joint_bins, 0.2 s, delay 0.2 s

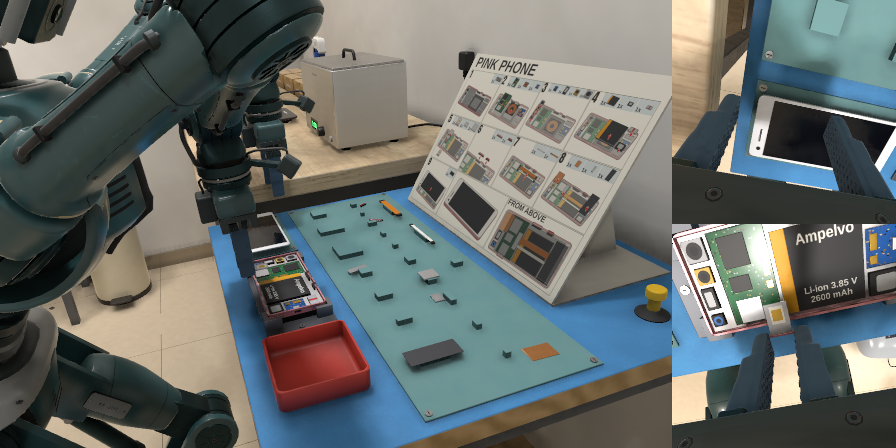R joints 126 28 -113 136 -71 65 98, 273 -83 48, 3 0 -100, 0 -100 0, 18. L joints 133 40 -127 122 -65 70 66, 370 163 74, 0 1 -100, -1 -100 -1, 66. Torso joints 264. Base. Camera 222 -735 376, 26 88 -40, 95 -31 -9

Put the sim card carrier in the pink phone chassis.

127 122 129 129 126 126 135 28 128 128 128 128 128 128 128 153 128 128 128 128
